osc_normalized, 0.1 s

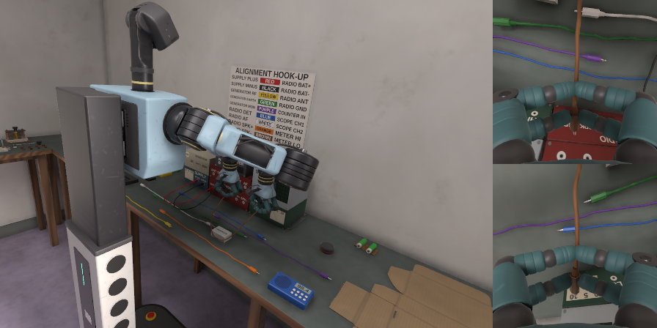R 389 -271 887, 2 -1 -100, 19 98 -1, 0, tips 19 -5 107, 19 6 107, -19 11 107, -19 -10 107. L 390 -87 887, 3 2 -100, -18 98 1, 0, tips 19 5 108, 19 -6 107, -19 -11 107, -19 10 107. Base. Camera -402 -761 1403, 76 57 -32, 62 -78 10

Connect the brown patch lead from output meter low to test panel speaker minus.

[0.025, 0.013, -0.071, -0.001, -0.005, 0.056, 1.00, 0.000, 0.000, 0.000, 0.000, 0.000, 0.000, 0.000, 0.000, 0.000, 0.000, 0.000, 0.000, 0.061, -0.002, -0.100, -0.002, 0.002, -0.057, 1.00, 0.000, 0.000, 0.000, 0.000, 0.000, 0.000, 0.000, 0.000, 0.000, 0.000, 0.000, 0.000, 0.000, 0.000, 0.000]
